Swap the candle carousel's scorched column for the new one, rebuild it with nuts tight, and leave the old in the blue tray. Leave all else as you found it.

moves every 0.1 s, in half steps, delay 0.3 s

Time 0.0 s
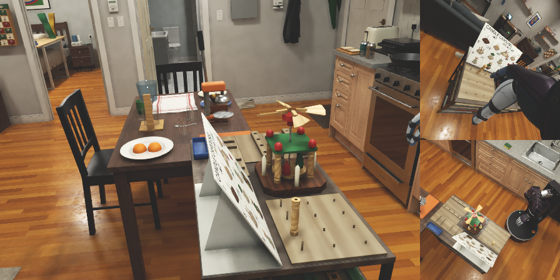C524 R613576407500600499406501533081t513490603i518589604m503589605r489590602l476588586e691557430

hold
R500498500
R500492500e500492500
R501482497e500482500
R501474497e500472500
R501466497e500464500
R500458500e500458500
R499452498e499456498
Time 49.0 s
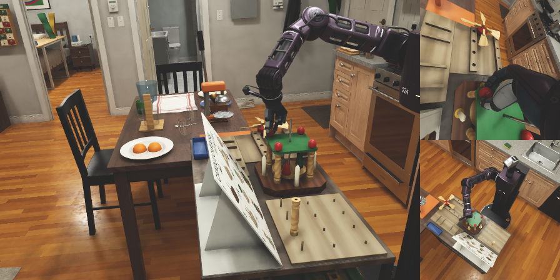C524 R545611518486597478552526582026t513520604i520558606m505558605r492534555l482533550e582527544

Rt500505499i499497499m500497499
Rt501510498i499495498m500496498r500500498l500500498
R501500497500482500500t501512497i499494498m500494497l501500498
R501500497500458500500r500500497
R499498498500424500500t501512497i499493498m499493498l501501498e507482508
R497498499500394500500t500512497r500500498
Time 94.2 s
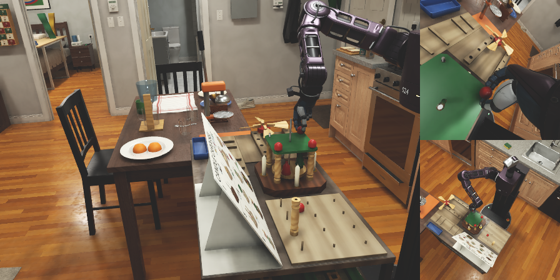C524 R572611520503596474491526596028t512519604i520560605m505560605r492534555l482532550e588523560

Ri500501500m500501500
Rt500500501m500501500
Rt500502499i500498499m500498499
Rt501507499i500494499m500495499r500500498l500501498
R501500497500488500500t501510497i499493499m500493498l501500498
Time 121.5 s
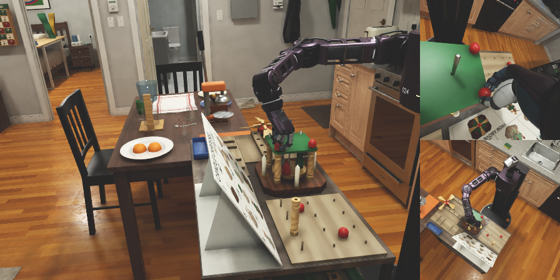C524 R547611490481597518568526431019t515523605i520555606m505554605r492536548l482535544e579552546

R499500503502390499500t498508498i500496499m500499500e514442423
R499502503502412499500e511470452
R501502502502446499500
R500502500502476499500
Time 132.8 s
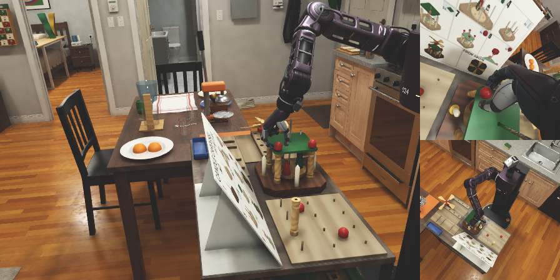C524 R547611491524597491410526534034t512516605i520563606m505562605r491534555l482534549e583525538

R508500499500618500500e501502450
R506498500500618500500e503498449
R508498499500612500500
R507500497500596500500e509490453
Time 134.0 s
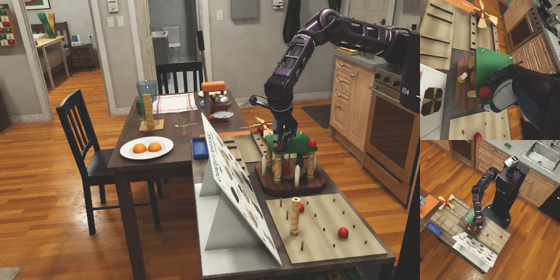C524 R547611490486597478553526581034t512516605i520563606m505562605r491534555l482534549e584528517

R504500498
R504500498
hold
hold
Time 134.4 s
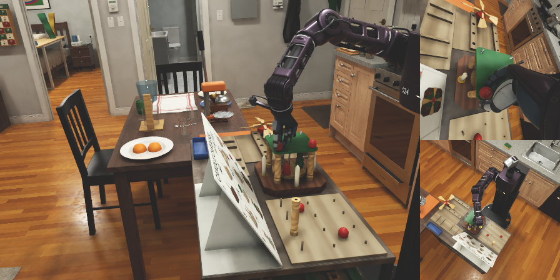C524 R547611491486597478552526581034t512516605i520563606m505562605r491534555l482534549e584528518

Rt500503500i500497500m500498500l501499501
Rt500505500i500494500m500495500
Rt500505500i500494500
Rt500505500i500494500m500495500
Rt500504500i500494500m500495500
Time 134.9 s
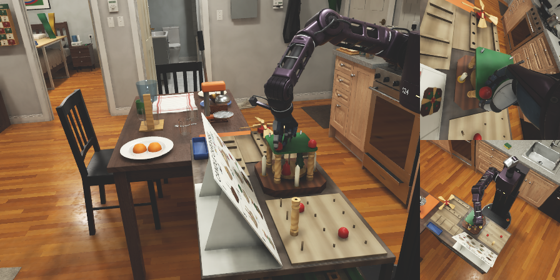C524 R547612490486597478552526581033t512516605i520562606m505562605r491534555l482533550e584528517

Rt500502500i499497500m500495500
Ri499497499m500499500
Rt501506499i499496499m500498499r500500499l500500499
R501500497500498500500t501509497i499494498m500498498r500500497l500500498
R501500497500482500500t501509498
R502500499500460500500m500496499l501500498e497498514
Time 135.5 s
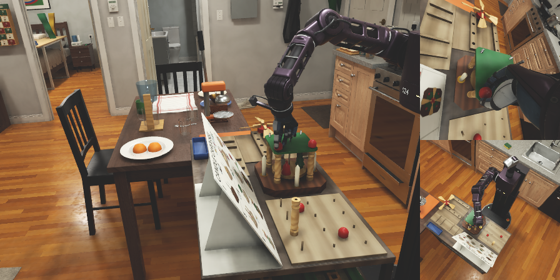C524 R547612491486597478552526581022t512521605i520556606m505555606r491534556l482533550e584528517

R500498500500428500500t500508498r500500498l501500498e494498528
R497498499500398500500r500500498
R497500499500380500500e496492543
R498498496502374499500r500500498l500500498e492502559
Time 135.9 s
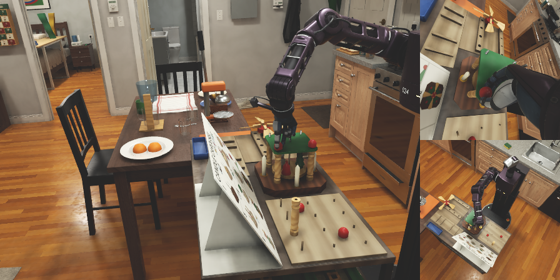C524 R547612491489597476541526587021t513522604i520555606m505555605r492534553l482533548e584527518

R498500494500374500500e490514571
R497500493500374500500e491524579
R499500492500374500500e496520575
R501500491500374500500t499508498r500501499l500501499e500512565
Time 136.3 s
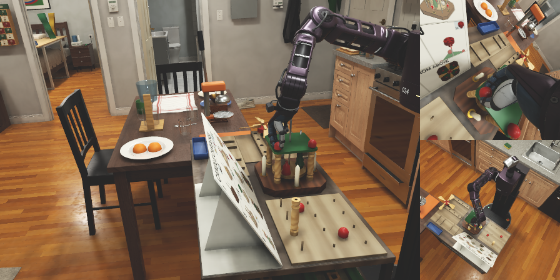C524 R547612491509597476469526591020t513522604i520555606m505555605r492533551l483533546e582527527

R503500490500372500500t499507498e504508557
R503500492500374500500t500508498e504512552
R504500494500376500500i500495499m500495498r500501499l500501499
R506500493500378500500t501508499
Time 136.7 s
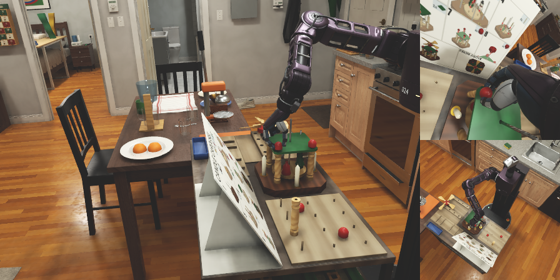C524 R547611491525597492409526533020t513523604i520555605m505556606r492534550l482533545e581530542

R506500493502378499500
R506500493502380499500
R505500496502378499500e494566517
R506500498500376500500
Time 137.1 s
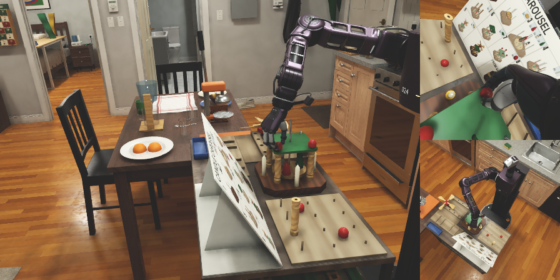C524 R547611490521597515422526443020t512522604i520554605m505555605r492535548l482534544e582533551

R506502500500374500500
R506502500502372499500e491538467
R506502500502372499500e489520451
R506502500501372497500
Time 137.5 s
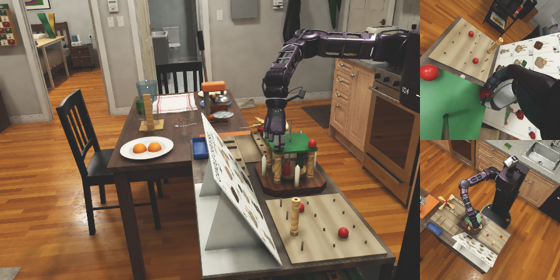C524 R547611490502597526491526404019t513522605i520553605m505554605r492535548l482535544e581545555

R504502500502372499500
R505504502504372498500
R503502503504372498500t498509498m500498500r500501500e502412404
R501502502504372500500e509410399
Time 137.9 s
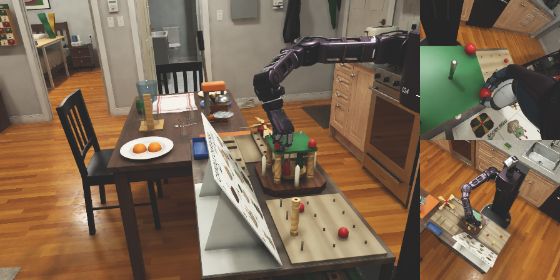C524 R547611490481597517569525433019t513522605i521553605m505553604r492535548l482535544e579550547

R501500502503382501500e514434417
R501500502502402499500e512462445
R501500502504432498500
hold
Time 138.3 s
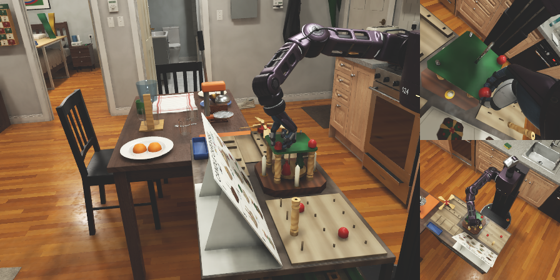C524 R548611490474596496596526511020t514522605i521554605m505553605r492536548l482535544e579539530

R502502499503490501500
hold
hold
R501500497502516499500t498506498i499496499m500499499
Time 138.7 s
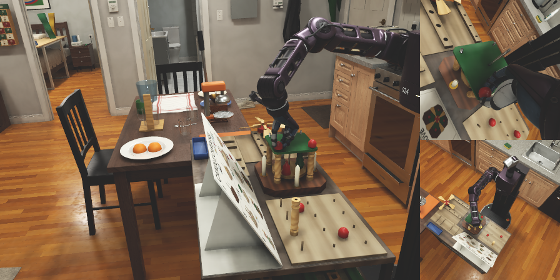C524 R548611490478597487585526546020t513522605i521555606m505554605r492536548l482535544e581534524

R503500497502536499500t499502500i500499500m500499500
R502502495503570501500t500499500i500501500m500501500e495520524
R503502492501600502500t501496500i500503500m500503500e490528545
R500500496500618500500t502495500i500505500m500505500e491528558
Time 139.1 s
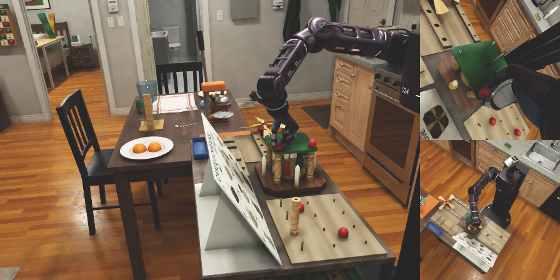C524 R547611490477597488587526541020t512522605i521555606m505554605r492536548l482535544e581534524

R501498497500618500500t501494499i499507499m500507500r500498502l500499503e495520562
R501498497500618500500t500496500i499505500r500499504
R500498496500618500500t500499500e503502561
R498498496498620501500r500500503l501499503e506498562
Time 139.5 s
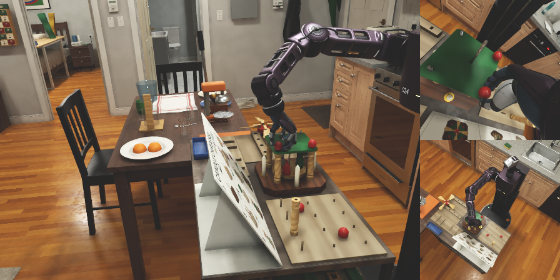C524 R547611490474597503596526487026t513519605i521558606m505557605r492536548l482535544e579539531

R498500496499618503500t500501500
R498498496499618503500r500500502e513470542
R499498498500618500500l500500502e512468530
R497498499497618499500r500500502
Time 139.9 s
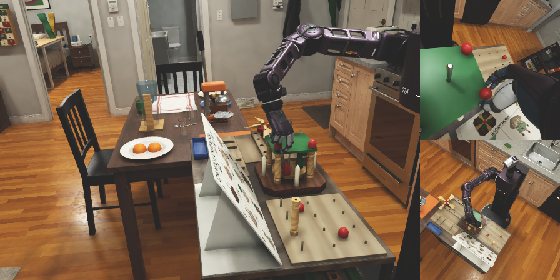C524 R547612490488597523546526415034t513516605i520563606m505562605r492535553l482533548e579540543

R497498499498616501500
R499498498498610501500r500499501
R502498499500602500500
R501498502500598500500e515448442
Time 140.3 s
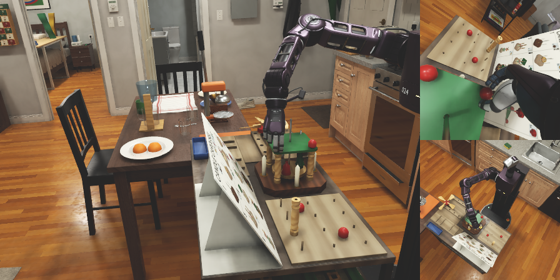C524 R547612490508597525469526409034t513516605i520563606m505562605r492534555l482533550e582533549

R499498503500602500500e508474462
R499500503498606501500e498502486
R501500502499612503500e491522499
R501498502501618502500e482544509
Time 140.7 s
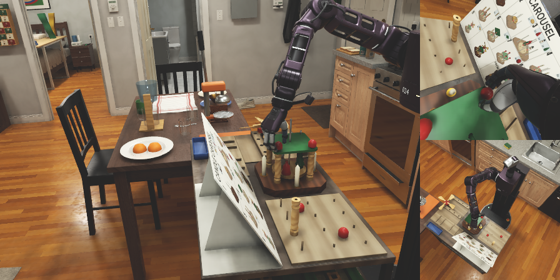C524 R547611490523596514417526451034t513516605i520563606m505562605r492534555l482533550e585518538

R503498501501620502500e479558511
R503498501498620501500e479560502
R505500502498620501500
R507500501500620500500
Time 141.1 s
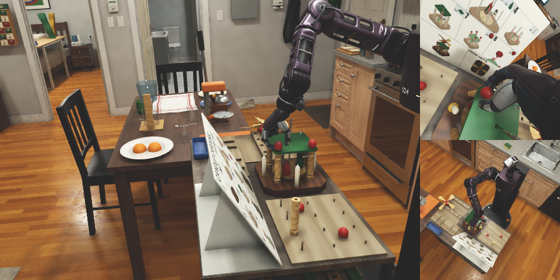C524 R547611491525597494407526524034t513516605i520563606m505562605r492534555l482533550e584522537

R508500499502618499500e497512450
R508500499500618500500e501502450
R508500499501618502500e504498451
R507498497501614502500e502504458
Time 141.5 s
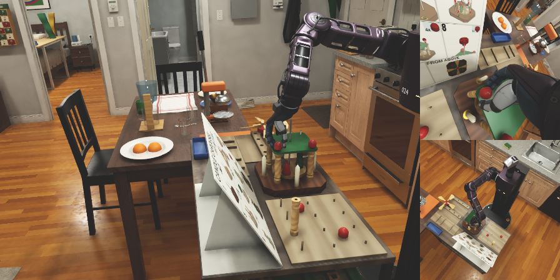C524 R547611491512596477456526586034t513516605i520563606m505562605r492534555l482533550e581531534

R507500497500594500500e510488451
R506500498500570500500e519472440
R502496499500538500500
R501496497500514500500
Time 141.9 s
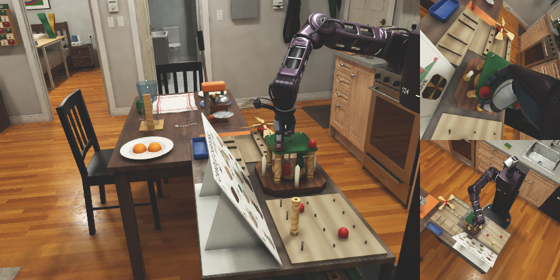C524 R548611490492597476531526591034t513516605i520563606m505562605r492534555l482533550e581531525

hold
hold
hold
hold
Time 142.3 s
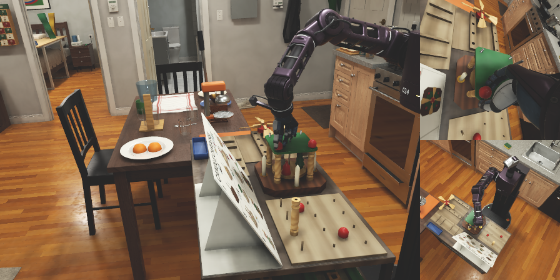C524 R547611490486597478553526581034t513516605i520563606m505562605r492534555l482533550e584528518

Rt500505500i500494500m500495500
hold
Rt500505500i500493500m500495500
Rt500505500i500493500m500495500
Rt500504500i500498500m500495500
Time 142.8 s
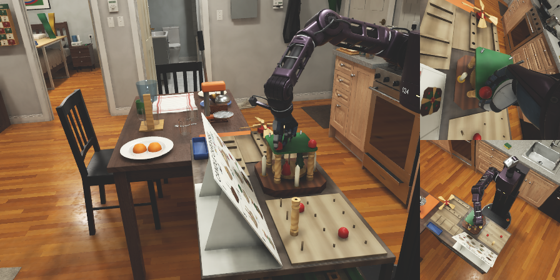C524 R547611490486597478552526581030t513518605i520560606m505560605r492534555l482533550e584528518

Rt499500500i499497499m500499500
Rt500505499i499495499m500498499
Rt500509497i499493498m500497498r500500498l500500498
hold
Rt501509498i499493498m500495498r500500497l501500498
R504498498500494500500l501500498
R502498499500472500500r500500498
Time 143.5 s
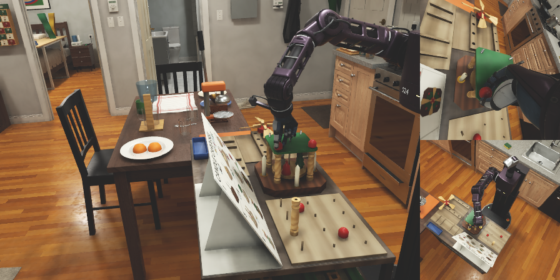C524 R547611491487597478552526581021t513522604i520555606m505556605r492534554l482533549e584528518

R500498500500444500500m500496499r500500498l500500498e496498521
R499498498500412500500
R497500499500388500500t499510498r500500498l500500498e496492538
R497500497500376500500e495496552
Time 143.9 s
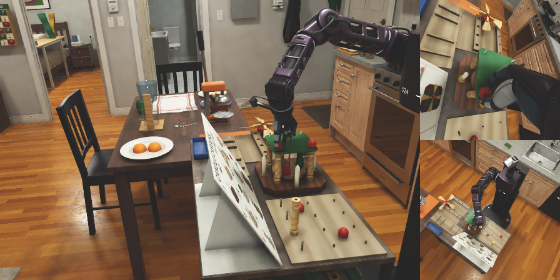C524 R547611491490597477542526587020t514522604i520555606m505555605r492534552l483533547e584528518

R498498494500374500500t499511497i499492498m500495498r500500498l500501498e491508568
R498500494500374500500t499512497e491516575
R499500492500374500500m500494498r499501498e493524578
R501500491500374500500t500512497l500501499e498516570
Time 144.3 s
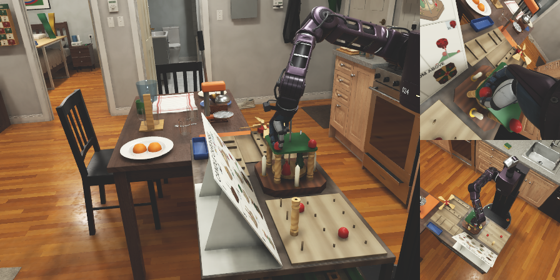C524 R547611491507597475478526594020t514522605i520555606m505555605r492533550l482533545e583527526

R501500493500376500500t501512497e503508559
R503500492500374500500m500493498r500501499
R503500492500374500500e506512552
R503500492499376498500
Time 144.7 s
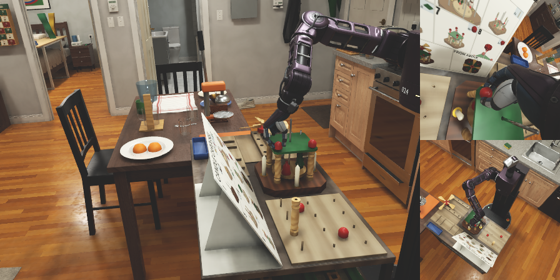C524 R547611491525597492409526533019t512523604i521554606m505556605r491534548l482534543e581530540

R506500493501378497500
R506500493500380500500
R507500495500378500500e495560526
R507500495500378500500e495566515
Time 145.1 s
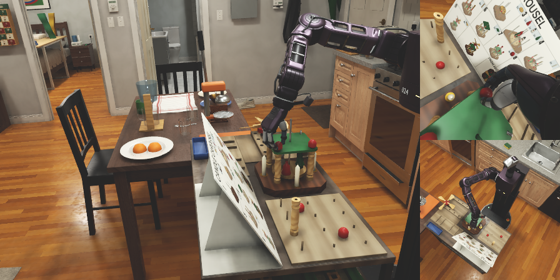C524 R547611490523596513416526452019t512523605i521553606m505555605r492535547l482535543e582532550

R506502498502374499500e490564491
R506502498502372499500
R506502500502372499500
R506502500500372500500
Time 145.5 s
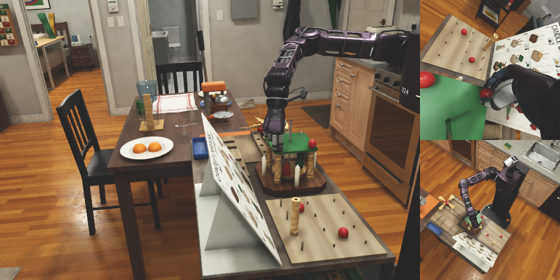C524 R547611490505597525481526405019t513522605i520553605m505554605r492535547l482535543e581543555

R506502500502370499500
R504502500502372499500
R504502500502372499500
R503500501503372501500t498514496i499496499m500497499r500501499l500501500e504404403
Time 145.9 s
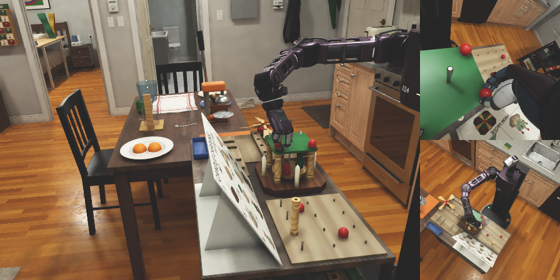C524 R547611490483597519561525425019t515522605i521553605m505554605r492535547l482535543e579552548

R501500502504376500500e515416403
R499500503504392500500e514446423
R500500500504414498500e513468454
R502500499502450499500
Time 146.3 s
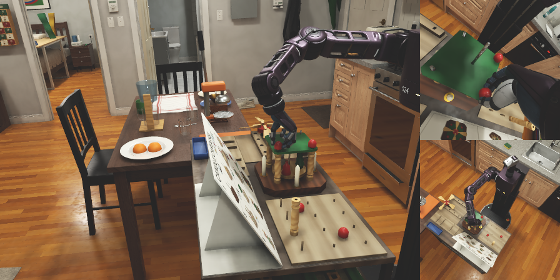C524 R548611490474597498597526500019t516522605i521553605m505553605r492535547l482535543e579541533

Rt496512496i498493498m500495498
R503502497503496501500
hold
hold
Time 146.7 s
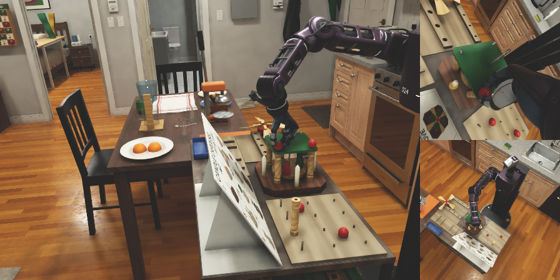C524 R547611491478597486585526546019t516523604i521554606m505554605r492536547l482535543e581534523

R502500495501516502500t498506499i500497499m500498499
R502500495501536502500t500501500i501500500m500500501
R503502492501570502500t500498500i500502500m500502500e492522529
R503502492501600502500t500496500i499504500m500504500e487534548
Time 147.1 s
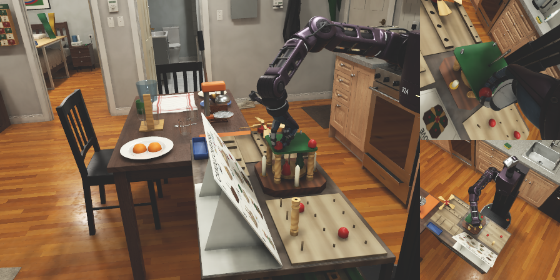C524 R547611491478597487585526546019t515522604i520554606m505554605r492536547l482535543e581534523

R500502496500614500500t500493500i499508500m500507500r500500501l500500501
R499500498500620500500t499494500i499507499m500506500r500498505l500498504e494520561
R501498497500618500500t498497500i500504500r500499504l500499503
R501498497500618500500t498500500r500498504l501498504e503506566
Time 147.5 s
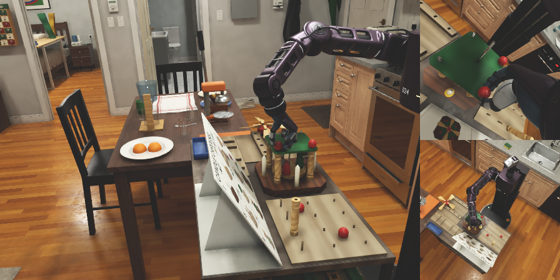C524 R547611490474596500596526497026t515519604i520557606m505557605r492536547l482535543e580537528

R500498496498618501500r500500504l500500502e505504565
R498500496498620501500
R497500497498618501500l500500501
R497498499500618500500r500500502l500500501e511466528
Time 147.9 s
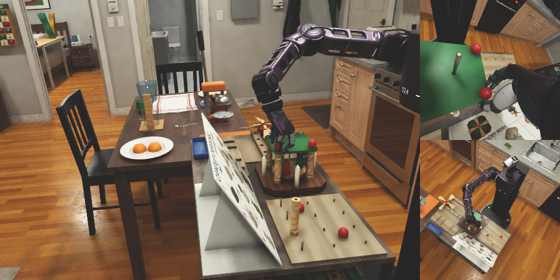C524 R547611490483597520563526427035t513515604i520563606m505562605r492534551l482534547e579539540

R499498498500620500500l501499502
R499500498498618501500
R499500498498608501500
R500498500500602500500
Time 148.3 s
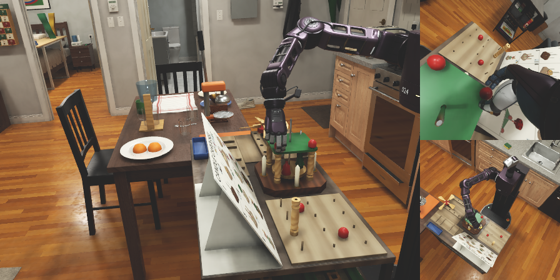C524 R547612490503596526488526404034t513516604i520563606m505562605r492534555l482534548e581535549

R501498502500600500500e517446441
R501498502501602502500e509476464
R499500503501604502500e499502487
R499498503499610503500e491520499
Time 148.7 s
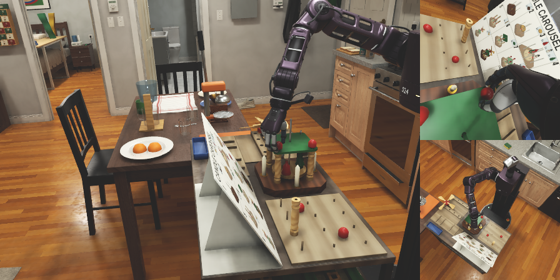C524 R547612490520596517426526438034t513516604i520563606m505562605r492534555l482533550e584521540

R501500502498616501500e482542509
R503500501498620501500e477560513
R503500501501620502500e478564505
R505500502501620502500
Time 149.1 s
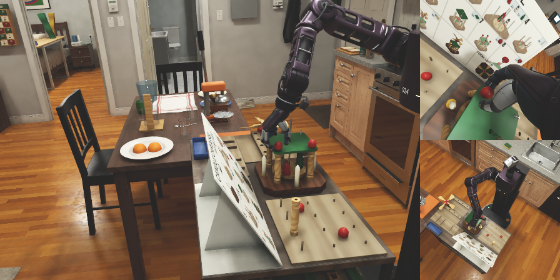C524 R547612491526597499404526504034t513516604i520563606m505562605r492534555l482533550e585520536

R507500501500620500500
R508500499500618500500e499506451
R508500499500616500500e503496445
R506498498501618502500e505496448
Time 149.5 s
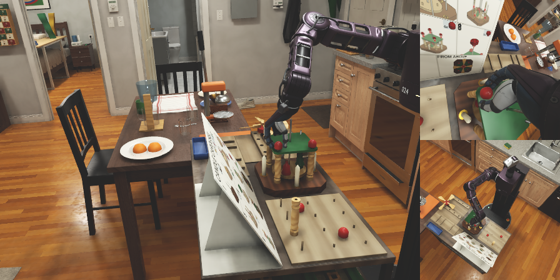C524 R547612491516597480439526575034t513516604i520563606m505562605r492534555l482533550e581530537

R507500497500612500500e503504460
R508502499500594500500e510488451
R506500500500570500500e518472439
R503496497501540502500
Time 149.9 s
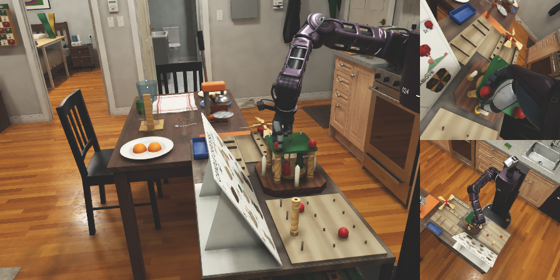C524 R547612490496597474514526595034t513516604i520563606m505562605r492534555l482533550e581531527

hold
hold
R501500502
hold
